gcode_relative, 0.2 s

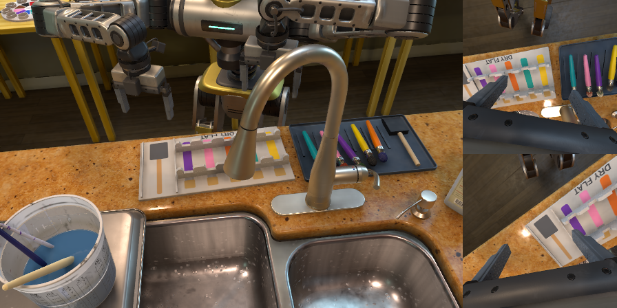R 388 -113 1045, 0 0 -100, 0 100 0, 110. L 295 173 1092, 0 0 -100, 0 100 0, 110. Base. Camera 1037 315 1626, -67 -22 -71, -28 96 -4

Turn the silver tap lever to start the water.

M100 (base) 14.3 1.2 5.0
